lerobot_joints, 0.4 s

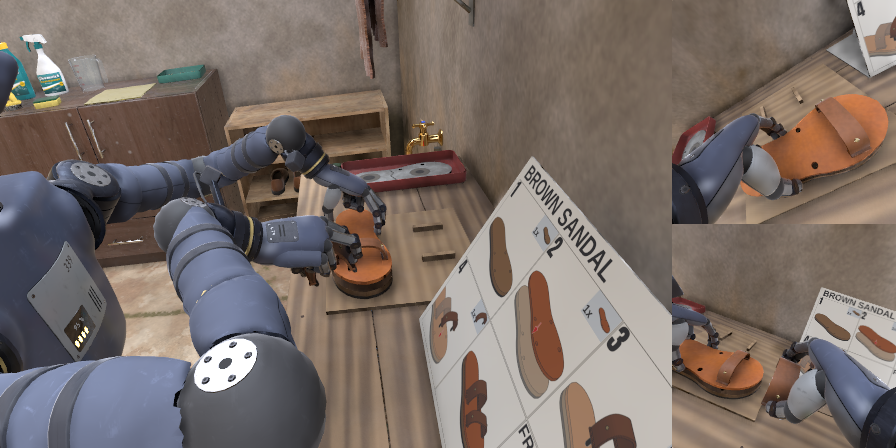R joints 100 19 -90 130 -140 93 -58, 455 58 123, 33 37 -87, 95 -11 31, 61, tips 15 9 124, 24 85 125, 6 85 125, -10 43 55, -22 42 50. L joints 49 59 -34 118 62 -83 41, 522 258 48, -2 -15 -99, -100 9 1, 71, tips 15 -6 124, 23 -92 126, 6 -93 125, -10 -42 56, -22 -42 51. Torso joints 446. Camera 440 -524 518, 5 87 -50, 98 -13 -12
{"right_j1.pos": 99.9, "right_j2.pos": 18.8, "right_j3.pos": -90.1, "right_j4.pos": 129.9, "right_j5.pos": -139.8, "right_j6.pos": 92.7, "right_j7.pos": -57.6, "right_grip.pos": 63, "right_thumb_x.pos": 15.4, "right_thumb_y.pos": 9.0, "right_thumb_z.pos": 124.4, "right_index_x.pos": 24.3, "right_index_y.pos": 84.7, "right_index_z.pos": 125.4, "right_middle_x.pos": 6.1, "right_middle_y.pos": 85.3, "right_middle_z.pos": 125.4, "right_ring_x.pos": -10.0, "right_ring_y.pos": 43.3, "right_ring_z.pos": 55.5, "right_little_x.pos": -22.0, "right_little_y.pos": 42.2, "right_little_z.pos": 50.5, "left_j1.pos": 48.8, "left_j2.pos": 58.9, "left_j3.pos": -34.0, "left_j4.pos": 118.0, "left_j5.pos": 62.1, "left_j6.pos": -82.7, "left_j7.pos": 41.4, "left_grip.pos": 74, "left_thumb_x.pos": 14.6, "left_thumb_y.pos": -6.4, "left_thumb_z.pos": 124.4, "left_index_x.pos": 23.2, "left_index_y.pos": -92.4, "left_index_z.pos": 125.5, "left_middle_x.pos": 5.9, "left_middle_y.pos": -92.9, "left_middle_z.pos": 125.2, "left_ring_x.pos": -10.0, "left_ring_y.pos": -42.3, "left_ring_z.pos": 56.1, "left_little_x.pos": -21.8, "left_little_y.pos": -41.8, "left_little_z.pos": 50.8, "t1.pos": 445.9}

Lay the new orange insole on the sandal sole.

{"right_j1.pos": 99.9, "right_j2.pos": 18.8, "right_j3.pos": -90.1, "right_j4.pos": 129.9, "right_j5.pos": -139.8, "right_j6.pos": 92.7, "right_j7.pos": -57.6, "right_grip.pos": 48, "right_thumb_x.pos": 18.7, "right_thumb_y.pos": 47.1, "right_thumb_z.pos": 116.4, "right_index_x.pos": 22.5, "right_index_y.pos": 64.8, "right_index_z.pos": 122.5, "right_middle_x.pos": 6.3, "right_middle_y.pos": 67.4, "right_middle_z.pos": 121.3, "right_ring_x.pos": -10.1, "right_ring_y.pos": 43.5, "right_ring_z.pos": 55.4, "right_little_x.pos": -21.6, "right_little_y.pos": 42.2, "right_little_z.pos": 50.4, "left_j1.pos": 47.4, "left_j2.pos": 59.1, "left_j3.pos": -34.3, "left_j4.pos": 118.0, "left_j5.pos": 61.2, "left_j6.pos": -81.3, "left_j7.pos": 41.3, "left_grip.pos": 59, "left_thumb_x.pos": 16.3, "left_thumb_y.pos": -40.4, "left_thumb_z.pos": 118.7, "left_index_x.pos": 22.4, "left_index_y.pos": -75.2, "left_index_z.pos": 125.5, "left_middle_x.pos": 6.2, "left_middle_y.pos": -74.6, "left_middle_z.pos": 123.2, "left_ring_x.pos": -10.5, "left_ring_y.pos": -41.8, "left_ring_z.pos": 56.7, "left_little_x.pos": -21.4, "left_little_y.pos": -41.8, "left_little_z.pos": 50.7, "t1.pos": 445.9}
